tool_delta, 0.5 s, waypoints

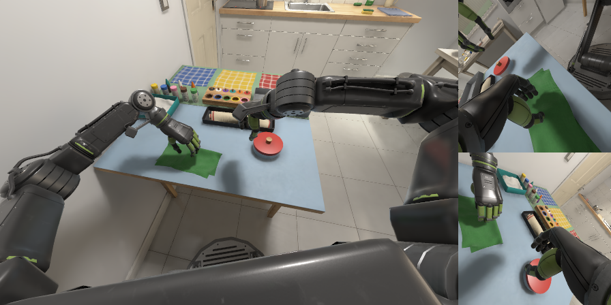R 60 349 356, -3 100 4, -41 -5 91, 38, tips 15 20 124, 21 74 126, 4 73 125, -12 74 121, -28 76 109. L -169 472 365, 1 100 -1, -97 1 25, 40, tips 15 -19 124, 21 -74 125, 4 -74 125, -12 -75 122, -28 -77 109. Base. Camera 518, 0 79 61, 100 0 0

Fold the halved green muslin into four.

R500500500500500500501t500499500i500500500m500500500r500500500l500499500 L500499531500500503501t500500500m500499500r500500500l500499500 B500500500
